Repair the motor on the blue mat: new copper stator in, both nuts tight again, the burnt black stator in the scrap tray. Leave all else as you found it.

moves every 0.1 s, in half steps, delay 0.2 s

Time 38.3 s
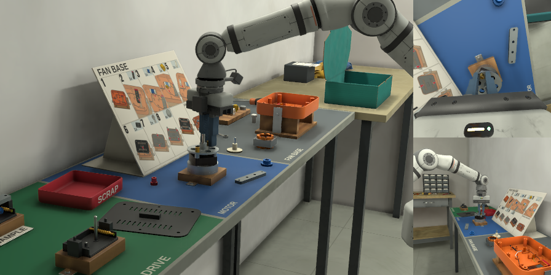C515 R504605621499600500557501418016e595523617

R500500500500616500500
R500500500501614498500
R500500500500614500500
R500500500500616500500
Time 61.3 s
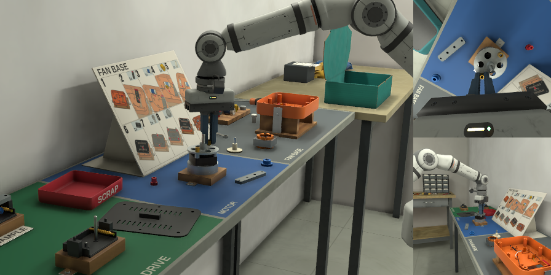C515 R504604622500600500413500451009e595522617

R503500499500386500500
R503500499500384500500
R503500499500384500500
R502500501500384500500
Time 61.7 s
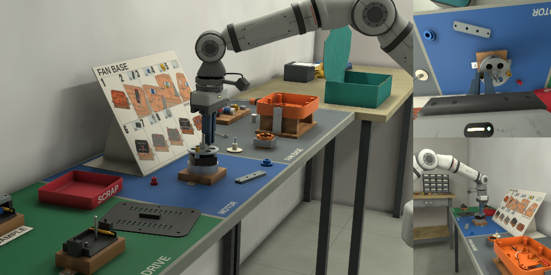C515 R504604621500600500478500402009e595522617

R502500501500384500500
R502500501500386500500
R502498501500386500500
R502498501500384500500
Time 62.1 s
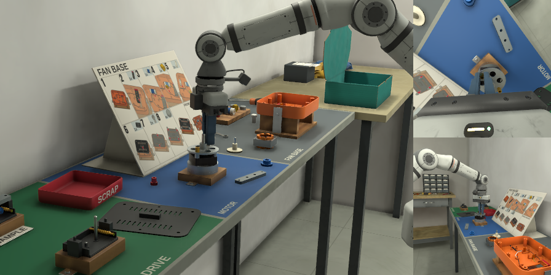C515 R504604621500600500558500418009e595522617

R502498501500384500500
R502496501500384500500
R502496501500386500500
R502496501500386500500
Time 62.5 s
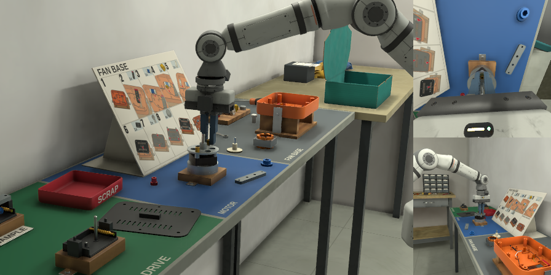C515 R504604621500600500599500488009e595522617

R502494501500384500500
R502494501500384500500
R502494501500388500500
R500492500500408500500
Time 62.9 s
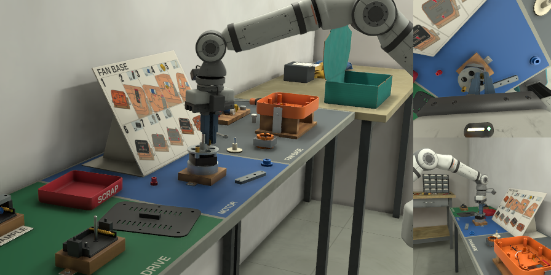C515 R505604621500600500575500566009e595522617

R500492500500434500500
R500492500500464500500
R500492500500486500500
hold
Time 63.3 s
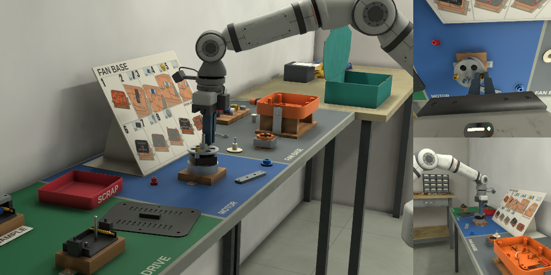C515 R505604621500600500534500594009e595522617

hold
R500496500
R500498500500502500510
R500500500500502500507
R500500500500500500500
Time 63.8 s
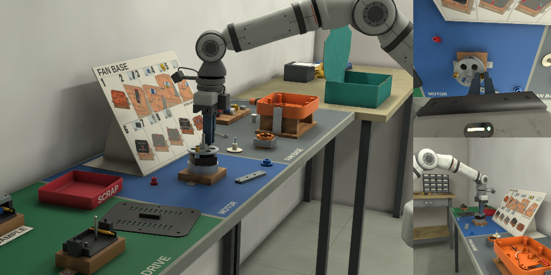C515 R505604621500600500533500594009e595522617

hold
R500502500500508500500
R502500501500546500500
R502500501500588500500
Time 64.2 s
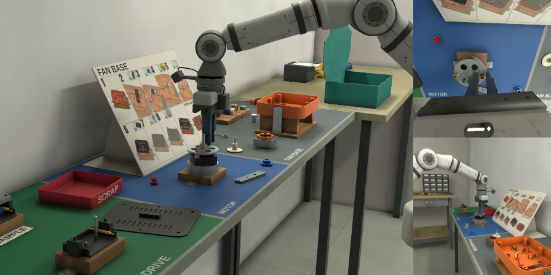C515 R504604621500600500538500592016e595522617

R500500500500610500500
R500500500500616500500
R501500498500616500500
R501500498500616500500
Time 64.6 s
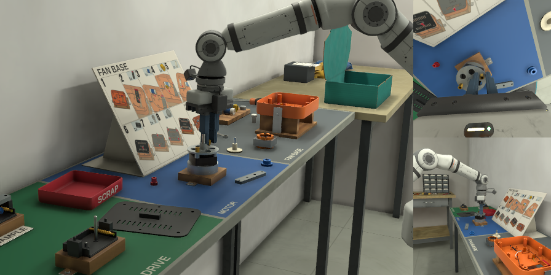C515 R504604622500600500588500548016e595522617

R500500500500616500500
R500500500500614500500
R500498500500614500500
R500498500500616500500
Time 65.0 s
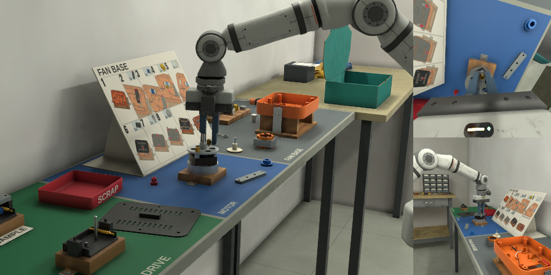C515 R504604621499600500594501467016e595522617

R500500500500616500500
R500500500498616499500
R500500500498616499500
R502500501500616500500
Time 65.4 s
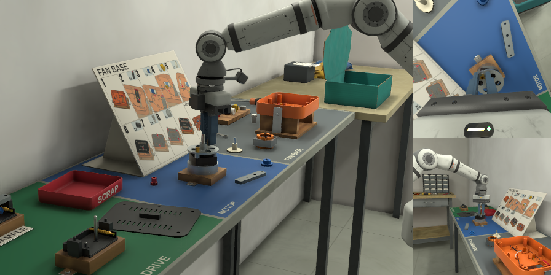C515 R504604621500600500538500408016e595522617

R502500501500614500500
R501498498500614500500
R500498500500616500500
R500500500501616498500
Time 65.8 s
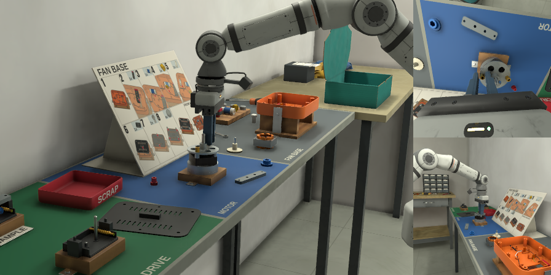C515 R505604622500600500457500410016e595522617

R500500500500616500500
R500500500500614500500
R500498500500614500500
R500500500500616500500
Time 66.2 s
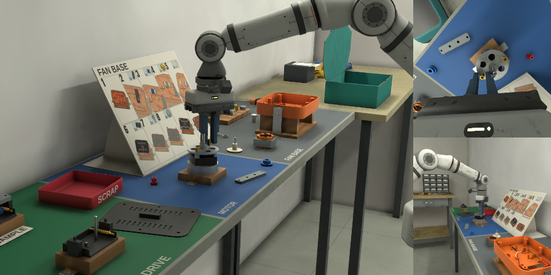C515 R505604621500600500402500481016e595522617

R500500500500616500500
R500498500500612500500
R500498500500592500500
R500500500500568500500
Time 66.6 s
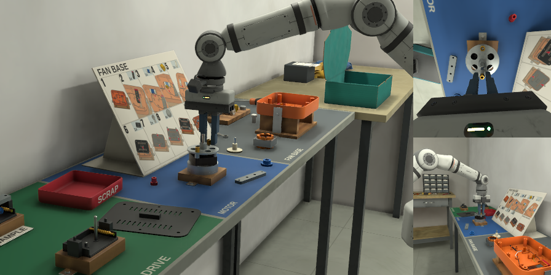C515 R504604622500600500419500559016e595523617

R501500498502538501500
hold
hold
R500500500500500500484
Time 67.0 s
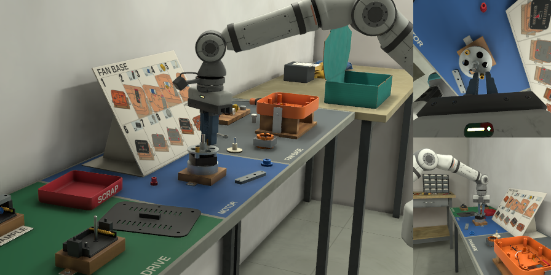C515 R505604621500600500435500576016e595522617

hold
hold
hold
hold
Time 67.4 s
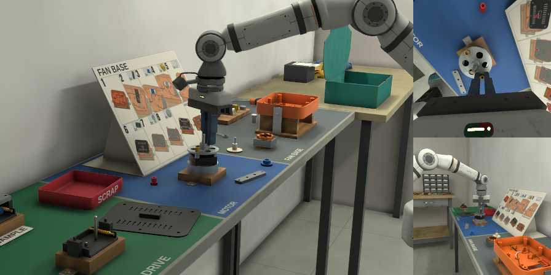C515 R504604621500600500435500576009e595522617

hold
R500500500498456499500
R500500500498412499500
R500500500500394500500
R500500500500394500500
R500500500500394500500
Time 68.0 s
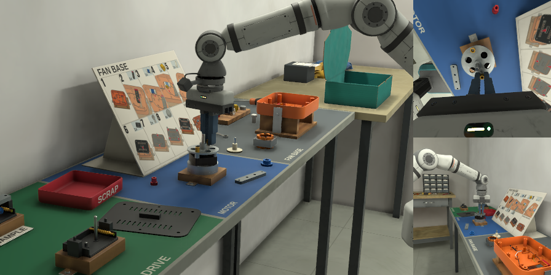C515 R504604621500600500411500545009e595522617

R500498500500394500500
R500500500500394500500
R500500500500394500500
R502500501500392500500
